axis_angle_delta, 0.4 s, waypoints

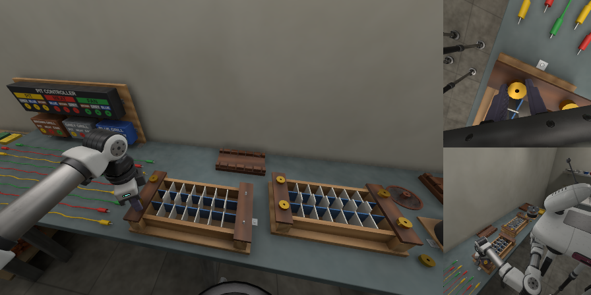R 495 325 956, 0 1 -100, 78 62 0, 29. Base. Camera 254 16 1409, 77 15 -63, 19 -98 0

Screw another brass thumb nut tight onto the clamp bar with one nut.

position: 0.0 0.0 -0.1; rotation: -0.01 0.01 -1.00 50.6; gripper: 0.0
base: 0.0 0.0 0.0
